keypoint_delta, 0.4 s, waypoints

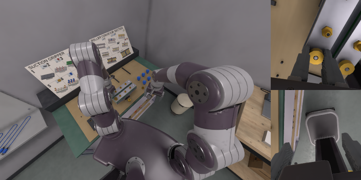R 124 567 318, 0 100 0, 92 0 -38, 94. L -207 668 403, 0 100 -1, 86 -1 -51, 25. Base. Camera 1629, 0 83 55, 100 0 0

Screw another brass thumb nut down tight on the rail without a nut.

R500500500500500500500500500 L500500500464500504534500497 B500500500
